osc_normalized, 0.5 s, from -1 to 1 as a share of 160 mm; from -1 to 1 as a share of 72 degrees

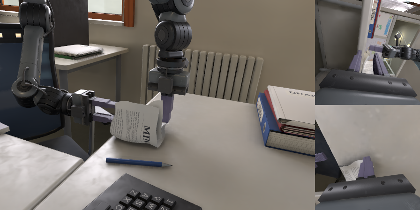R 537 17 37, 1 -1 -100, 99 -11 1, 0. L 378 58 9, 100 -7 0, 0 0 100, 35. Base. Camera 599 -557 291, -14 92 -36, 98 18 7

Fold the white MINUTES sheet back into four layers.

[0.007, -0.004, -0.145, 0.005, -0.005, 0.007, 1.00, -0.002, 0.002, 0.000, 0.000, 0.000, 0.000, 0.25, 0.000, 0.000, 0.000]
